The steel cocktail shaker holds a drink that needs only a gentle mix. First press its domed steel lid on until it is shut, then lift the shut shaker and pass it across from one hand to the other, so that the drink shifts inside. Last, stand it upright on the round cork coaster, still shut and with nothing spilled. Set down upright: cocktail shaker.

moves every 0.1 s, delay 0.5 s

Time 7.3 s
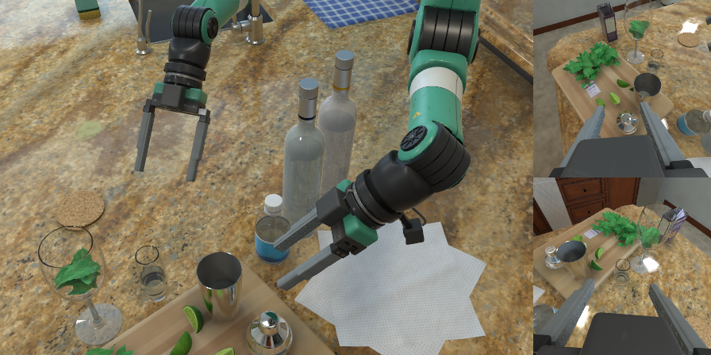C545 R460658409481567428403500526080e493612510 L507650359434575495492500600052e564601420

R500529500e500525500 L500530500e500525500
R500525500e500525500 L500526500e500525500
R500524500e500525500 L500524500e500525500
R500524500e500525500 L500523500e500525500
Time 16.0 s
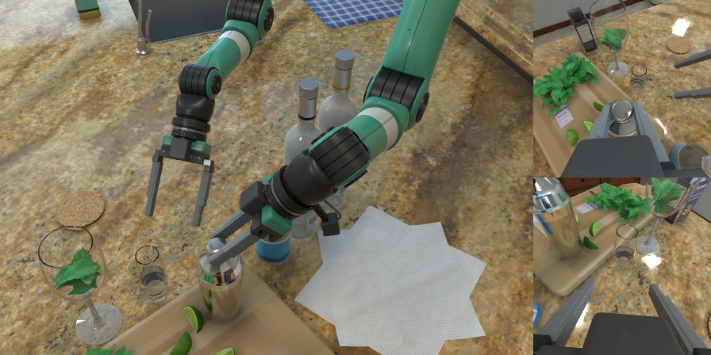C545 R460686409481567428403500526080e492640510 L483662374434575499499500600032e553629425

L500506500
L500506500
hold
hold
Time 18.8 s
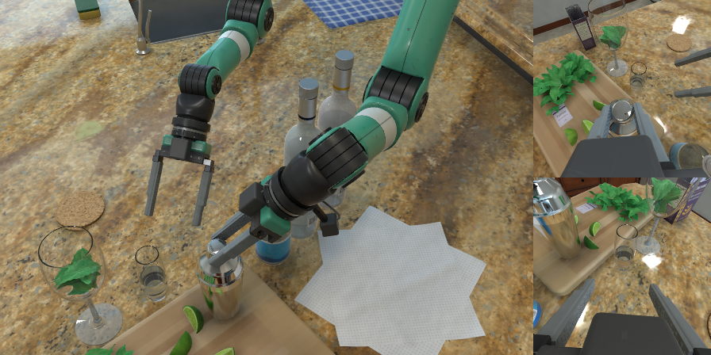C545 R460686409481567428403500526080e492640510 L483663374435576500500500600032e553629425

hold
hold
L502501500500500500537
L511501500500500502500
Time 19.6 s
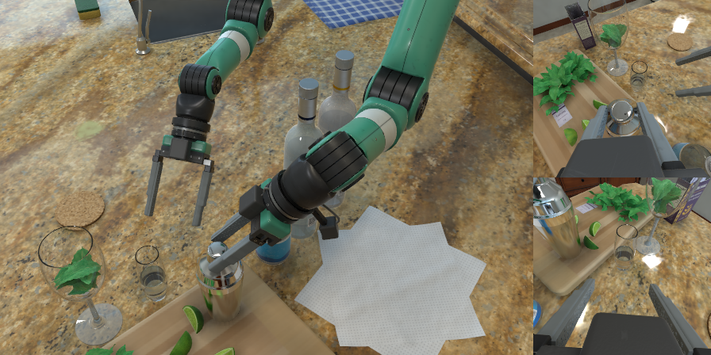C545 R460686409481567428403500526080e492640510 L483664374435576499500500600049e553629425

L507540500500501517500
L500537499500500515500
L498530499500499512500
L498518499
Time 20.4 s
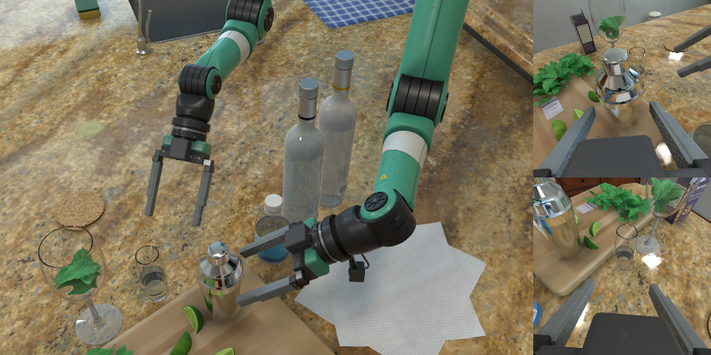C545 R460686409481567428403500526080e492640510 L492680374417556501501500600080e563634430

L491505500
L481510500
L471511501
L468509501
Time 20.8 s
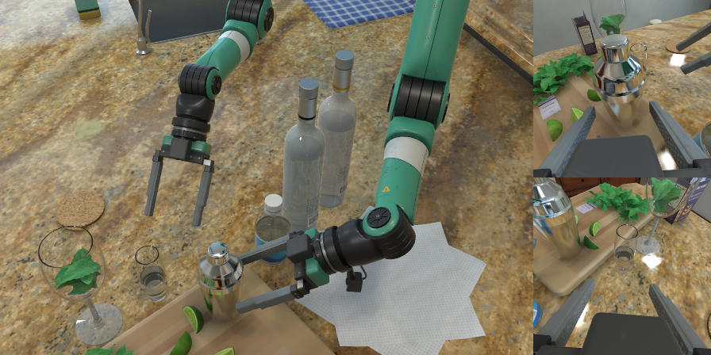C545 R460686409481567428403500526080e492640510 L492683374415553500500500600080e564634429

L471506501
L477504500
L487502500
L494501500
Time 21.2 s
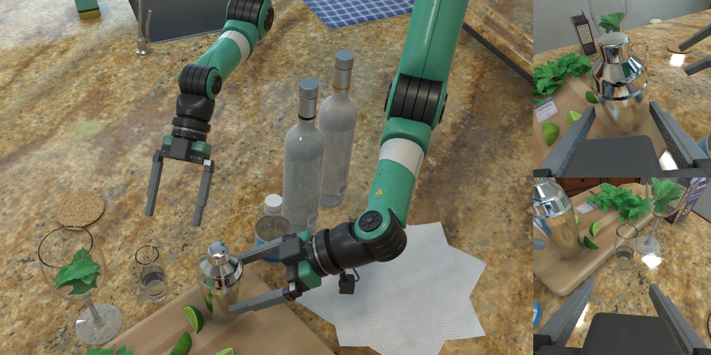C545 R460686409481567428403500526080e492640510 L488685374415553500500500600080e562633427

hold
L500500500501500500460
L500500500501500500460
L500500500500500500460
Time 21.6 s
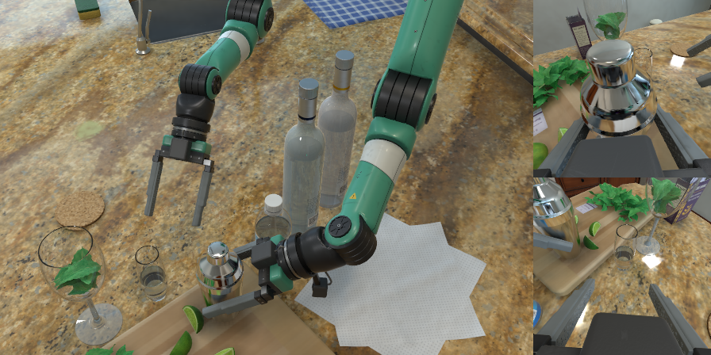C545 R460686409481567428403500526080e493640510 L479687374415553500500500600080e556629423

hold
L500500500500500500460
L500500500500500500490
L500498500500500500490
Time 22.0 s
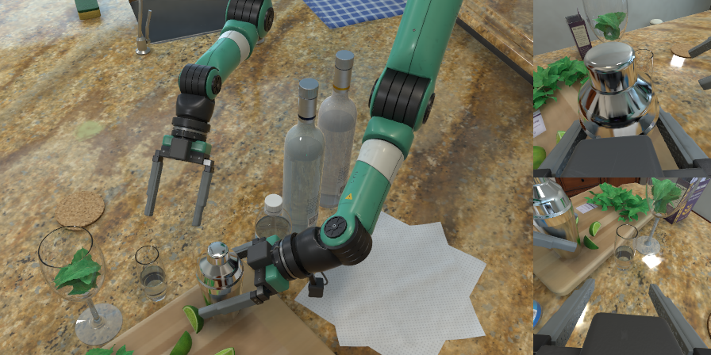C545 R460686409481567428403500526080e492640510 L477688374415553500500500600080e555628422

L499490501500501500490
L498480502500502500500
L494468505500505500500
R501498499 L490461510500508500500
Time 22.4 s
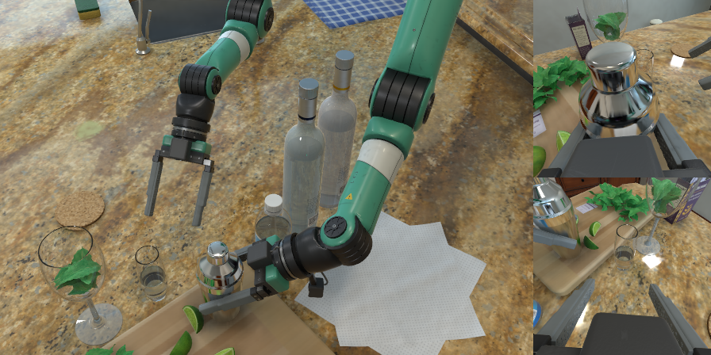C545 R460686409481567428403500526080e492640510 L477688374415553500500500600066e555628422

R508490494497497501500 L485455517500512501500
R517479487494493502500 L481453521500516501500
R526468480491489502500 L480458522500517501500
R530463476489488502500 L481465521500516500500
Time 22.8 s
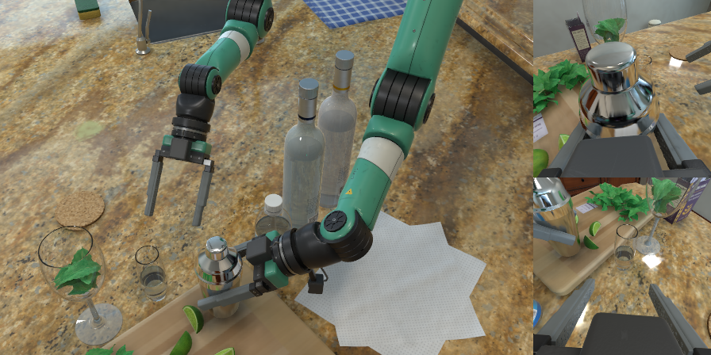C545 R460686409481567428403500526080e492640510 L477684375415553502502500600066e555629423

R528464478489488501500 L485474517500513500500
R525471482491490501500 L489481513500510500500
R515481489 L493489507
R507491494497497500500 L497495503
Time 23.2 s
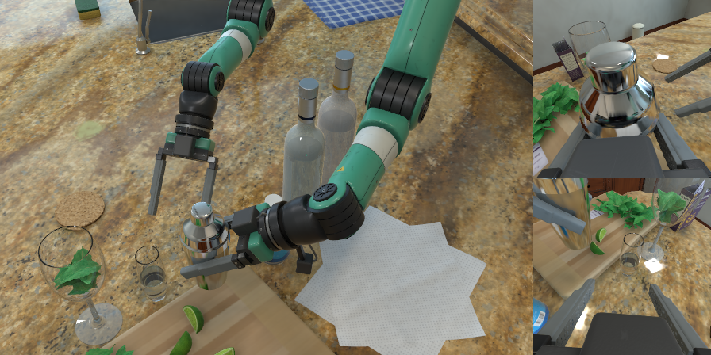C545 R463681406484564425402500521080e493640510 L472669381417553514517500599066e554629424

hold
hold
hold
R499501487
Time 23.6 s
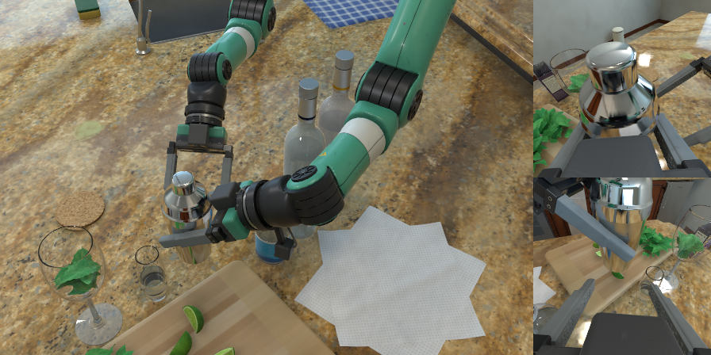C545 R473670399493554416400500508080e494640509 L466660386420553527531500595066e549625420

R497501474
R496500463
R496500463
R497500468
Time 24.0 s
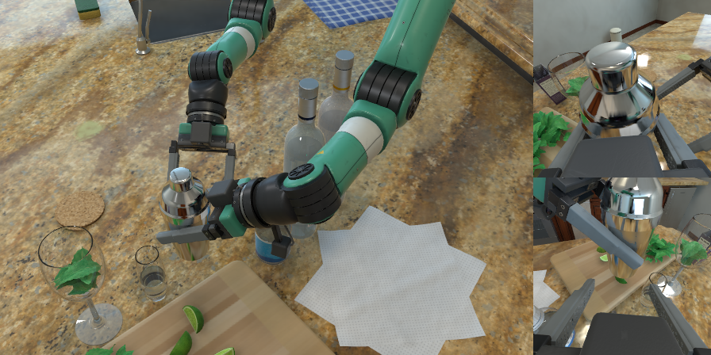C545 R474668398495553415400500506080e494640509 L466659387420553527532500595066e548624420

R498499475
R499499485
hold
hold
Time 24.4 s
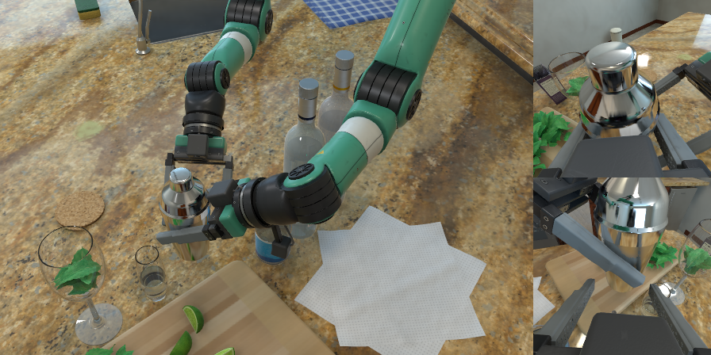C545 R473669389495553415400500506080e492638502 L466659387420553527532500595066e548624420

R500500500500500500460
R500500500500500500460
R500500500500500500460
hold
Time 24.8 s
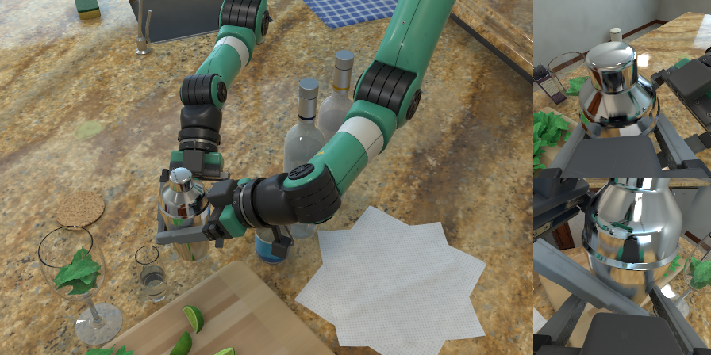C545 R472669381495553415400500506080e490634493 L466659387420553527532500595066e548624420

R500500500500500500460
R500500500500500500490
R500500500500500500490 L500500500500500500511
R500500500500500500490
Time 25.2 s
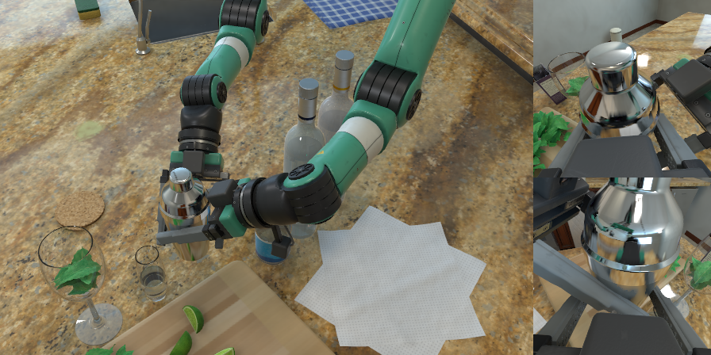C545 R472669381495553415400500506079e490633492 L466659387420553527532500595066e548624420

hold
hold
L502499499
L511493496
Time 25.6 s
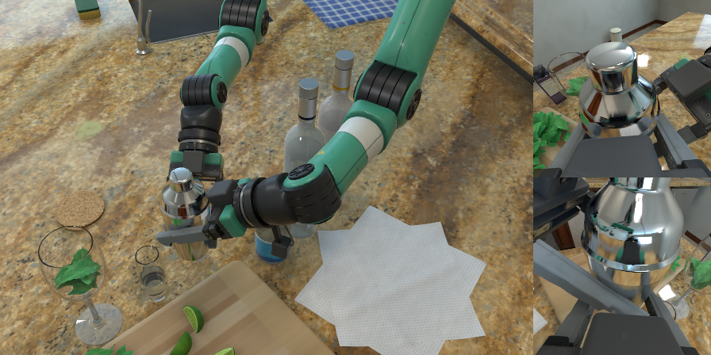C545 R472669381495553415400500506059e490633492 L466659387420553527532500595066e548624420

L523485491
L536476487
R499499501 L544471484
R492498509500501500500 L546470484
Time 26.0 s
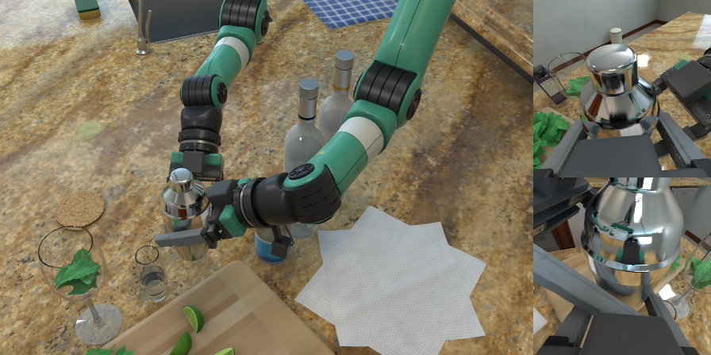C545 R472669381495553416400500506059e490633492 L466659387420553527532500595077e548624420

R483497519499502500500 L543472485
R471498530499503500500 L529481490
R462501536499504501500
R455506540499506501500
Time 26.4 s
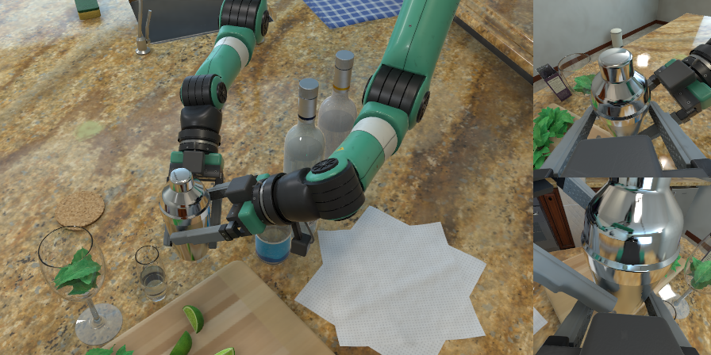C545 R472669381495553415400500506059e490633492 L475653384420553527532500595077e551625419

R451511541499508500500
R449516541500510500500
R448518539500511500500
R448521538500511500500
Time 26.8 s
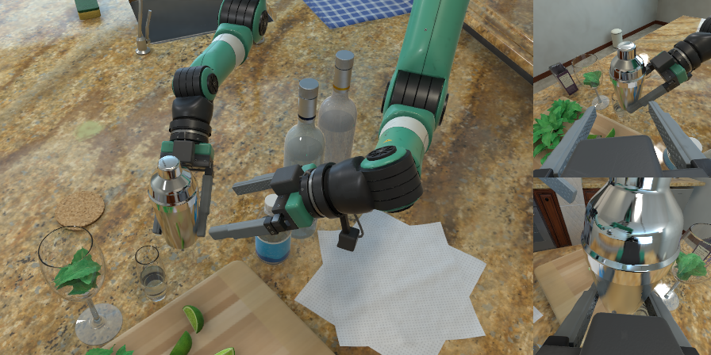C545 R466668388493553415400500509059e490636497 L488645379420553527532500595077e558625417

R448524537500512500500
R448526536501513500500
R448527535501513500500
R448528535501513500500
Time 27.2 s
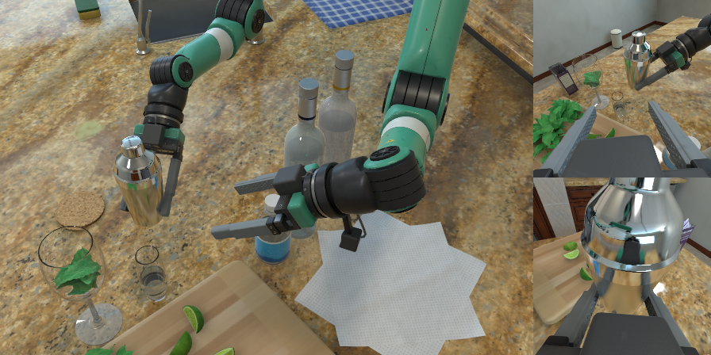C545 R448672402485552416402500518059e488639507 L488644379420553527532500595077e558625416

R448528535501513500500
R453528533501512500500
R458526529501510500500
R468524522501508500500
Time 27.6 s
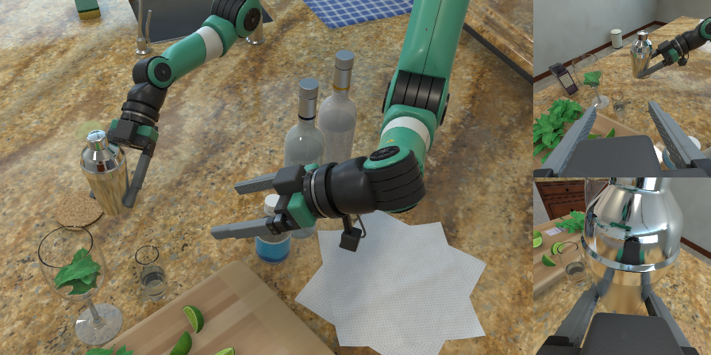C545 R430681415473552419405500532059e486640511 L488644379420553527532500595077e558625416

R477520515501506500500
R488513508
hold
hold
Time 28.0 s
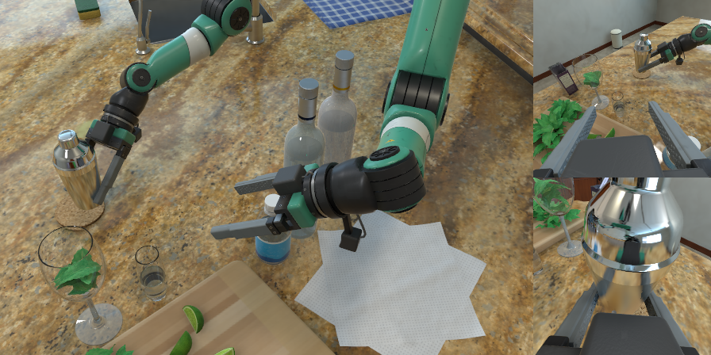C545 R412691427462553424411501545059e480639512 L488644379420553527532500595077e558625416

hold
hold
hold
R499506500
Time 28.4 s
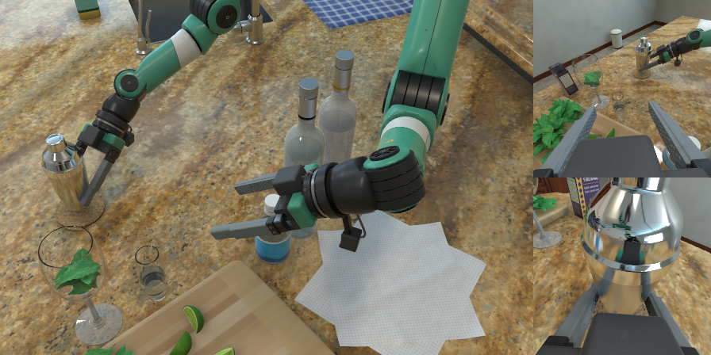C545 R405697432457553427414500551059e475637510 L488644379420553527532500595077e558625416

R499511500
R499514500
R499512500
R500510500
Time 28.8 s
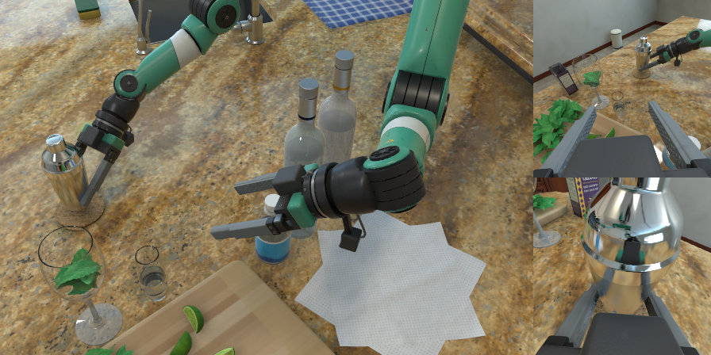C545 R405698432457553427414500551059e475636510 L488644379420553527532500595077e558625416

R499507500500500501521
hold
R500503501
hold
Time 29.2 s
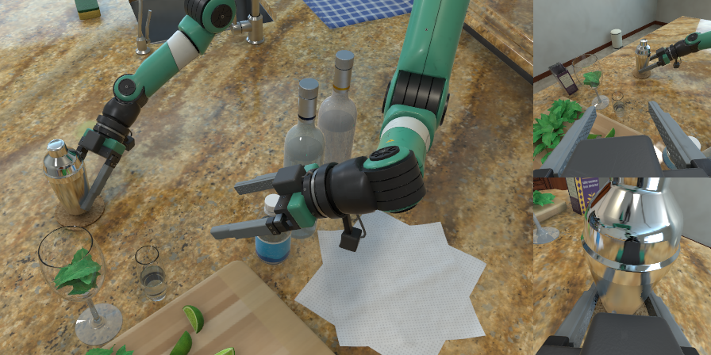C545 R404701432457553427414500551059e473635509 L488644379420553527532500595077e558625416

R501500502
R506497509
R512492518500500499500
R518484528502499498500
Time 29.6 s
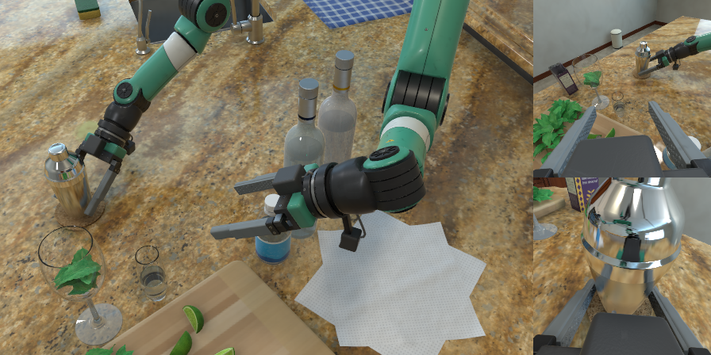C545 R404703432456553427414500551079e470634507 L488644379420553527532500595077e558625416

R520477534503498498500
R520480536502500499500
R520488533498501501500
R515495521
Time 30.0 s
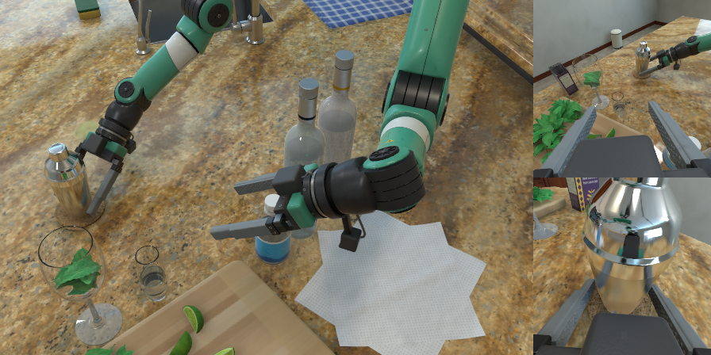C545 R405703434456553427414499551080e471634508 L488644379420553527532500595077e558625416

hold
R501499502499501501500
hold
hold
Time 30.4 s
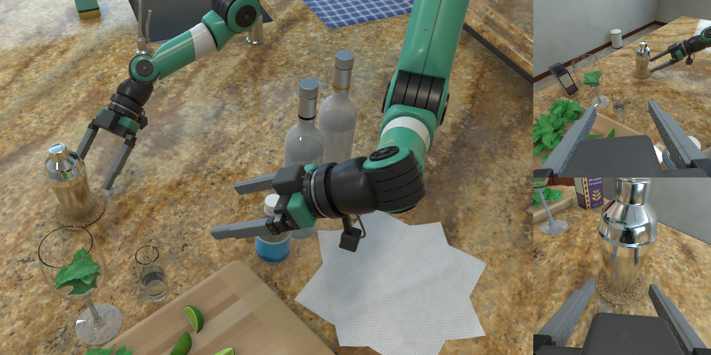C545 R412696446458556428414500551080e485641519 L488644379420553528532500595077e558625416

hold
hold
hold
hold
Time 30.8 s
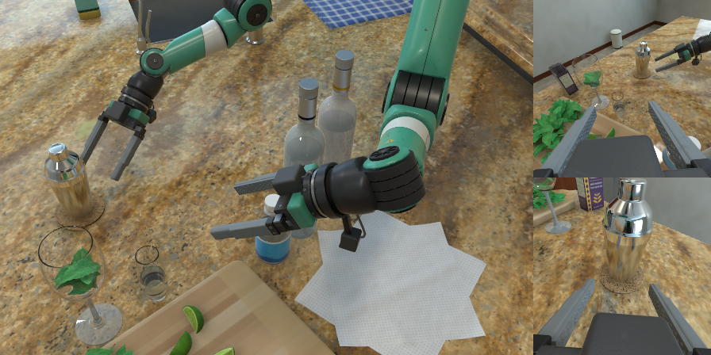C545 R414696449456553427414500551080e491642524 L488644379420553527532500595077e558625416

hold
hold
hold
hold
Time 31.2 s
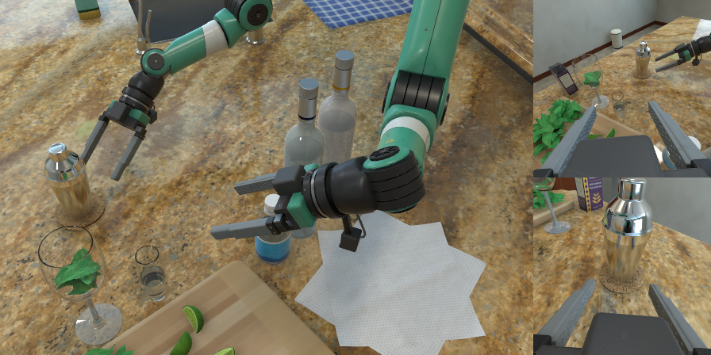C545 R415696450456553427414500552080e491642524 L488644379420553527532500595077e558625416

hold
hold
hold
hold
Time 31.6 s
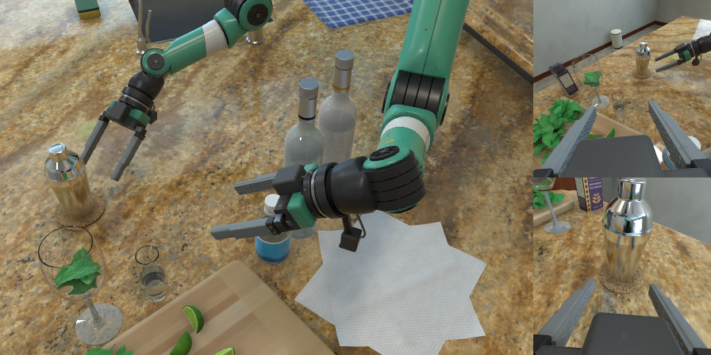C545 R415696449456553427414500552080e491642524 L488644379420553527532500595077e558625416

done
